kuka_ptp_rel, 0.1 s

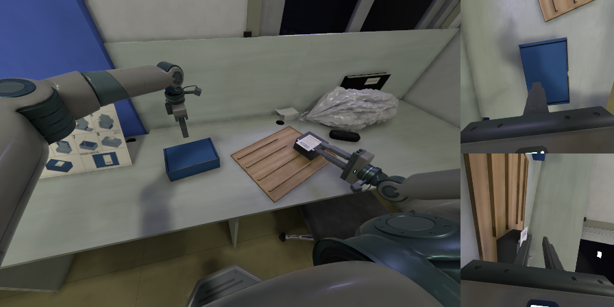R joints 35 106 -94 121 90 49 -104, 445 -573 143, 98 14 -15, 15 2 99, 29. L joints 99 4 -103 63 102 -82 -32, 717 -27 165, 3 0 -100, -100 -2 -3, 0. Torso joints 635. Base. Head -20 46. Camera 130 -31 611, 65 -24 -72, -34 -94 0

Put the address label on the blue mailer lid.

R: PTP_REL {A1 -0.02, A2 -0.40, A3 -0.05, A4 -0.32, A5 0.06, A6 0.07, A7 -0.08}
